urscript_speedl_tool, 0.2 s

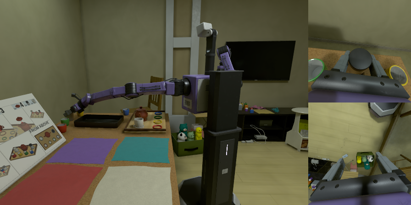R 691 151 1781, 0 100 0, -94 0 -35, 94. L -636 357 1230, -84 53 10, 12 0 99, 58. Base. Camera 410, 0 22 98, 100 1 0

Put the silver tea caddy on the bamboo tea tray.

speedl(in_tool([0.000, 0.000, 0.000, 0.00, 0.00, 0.00]), a=5) # right
rq_move(0) # right
speedl(in_tool([-0.001, -0.001, 0.003, 0.00, 0.00, 0.00]), a=5) # left
rq_move(114) # left
set_base([0.000, 0.000, 0.00])
